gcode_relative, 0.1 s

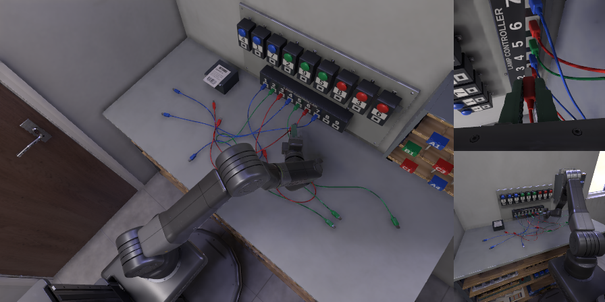R 744 -72 126, 78 59 -20, -20 -8 -98, 13. Base. Camera 229 -345 1145, 25 37 -90, 66 -74 -12

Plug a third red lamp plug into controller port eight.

G91 G1 X13.2 Y-18.7 Z-8.5 A1.8 B-2.1 C0.0 S0.0
